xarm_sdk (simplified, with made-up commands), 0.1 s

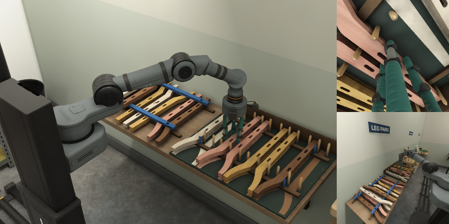R 626 -313 48, -1 1 -100, 2 100 1, 44. Base. Camera -539 -1075 1159, 59 57 -57, 67 -74 -5
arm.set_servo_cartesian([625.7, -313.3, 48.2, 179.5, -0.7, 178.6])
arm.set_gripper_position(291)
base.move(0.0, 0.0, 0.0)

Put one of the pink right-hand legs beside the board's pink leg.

arm.set_servo_cartesian([626.5, -313.8, 37.8, 179.7, -0.5, 178.7])
arm.set_gripper_position(212)
base.move(0.0, -0.1, 0.0)
